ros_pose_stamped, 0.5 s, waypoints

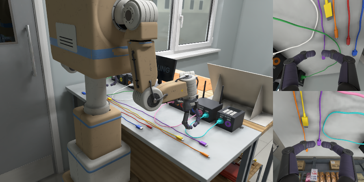R 302 -365 863, 1 -26 -97, 100 0 1, 14, tips 0 -16 130, 0 15 131. L 307 349 865, 8 25 -97, -96 27 -1, 14, tips 0 16 130, 0 -15 131. Base. Camera -466 -836 1373, 61 70 -36, 76 -65 2
right_pose: {position: {x: 0.3016, y: -0.3647, z: 0.8631}, orientation: {x: 0.703, y: 0.699, z: -0.088, w: 0.097}}
right_gripper: {position: 0.0141}
right_thumb: {thumb_x: 0.0000, thumb_y: -0.0159, thumb_z: 0.1302}
right_index: {index_x: 0.0000, index_y: 0.0148, index_z: 0.1307}
left_pose: {position: {x: 0.3074, y: 0.3492, z: 0.8647}, orientation: {x: -0.598, y: 0.791, z: 0.076, w: 0.107}}
left_gripper: {position: 0.0139}
left_thumb: {thumb_x: 0.0000, thumb_y: 0.0155, thumb_z: 0.1297}
left_index: {index_x: 0.0000, index_y: -0.0150, index_z: 0.1308}
base: {forward: 0.0000, left: 0.0000, turn_left: 0.000}

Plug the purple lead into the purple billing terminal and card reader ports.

right_pose: {position: {x: 0.3019, y: -0.3635, z: 0.8636}, orientation: {x: 0.703, y: 0.699, z: -0.089, w: 0.097}}
right_gripper: {position: 0.0142}
right_thumb: {thumb_x: 0.0000, thumb_y: -0.0162, thumb_z: 0.1300}
right_index: {index_x: 0.0000, index_y: 0.0148, index_z: 0.1310}
left_pose: {position: {x: 0.3081, y: 0.3510, z: 0.8638}, orientation: {x: -0.599, y: 0.790, z: 0.078, w: 0.108}}
left_gripper: {position: 0.0136}
left_thumb: {thumb_x: 0.0000, thumb_y: 0.0152, thumb_z: 0.1303}
left_index: {index_x: 0.0000, index_y: -0.0149, index_z: 0.1310}
base: {forward: -0.0002, left: -0.0482, turn_left: 0.000}
